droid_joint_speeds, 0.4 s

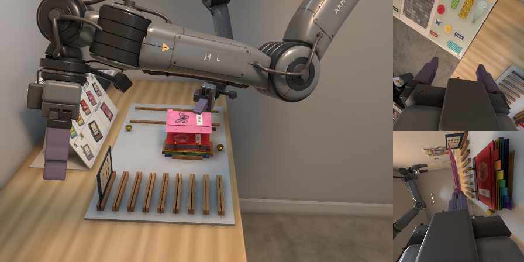R joints -15 45 -82 68 63 43 134, 145 -236 944, 70 70 -17, -6 -18 -98, 4. L joints 33 9 -11 79 -28 -99 24, 634 266 1177, 25 28 -93, -12 -94 -31, 94. Torso joints 786. Base. Camera 657 779 1496, -39 -78 -48, -90 43 4

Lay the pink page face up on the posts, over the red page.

[-0.03, -0.12, 0.09, -0.18, 0.02, 0.09, 0.09, 1.00, 0.00, 0.00, 0.00, 0.00, 0.00, 0.00, 0.00, 0.00, 0.000, 0.000, 0.000, 0.000]
